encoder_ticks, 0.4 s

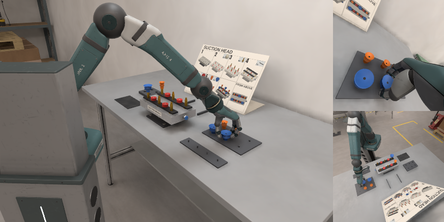R joints 81 28 106 9 0, 168 -579 29, 0 0 -100, 16 -99 0, 31, tips 15 23 125, 24 70 125, 7 70 126. Torso joints 529. Base. Camera -639 -385 511, 90 4 -43, 4 -100 -1
2968,2367,3249,2154,2046,31,15,23,125,24,70,125,7,70,126,529,0,0,2048

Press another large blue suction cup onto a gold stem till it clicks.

2968,2366,3249,2154,2047,13,16,42,120,23,62,123,6,61,123,529,0,0,2048
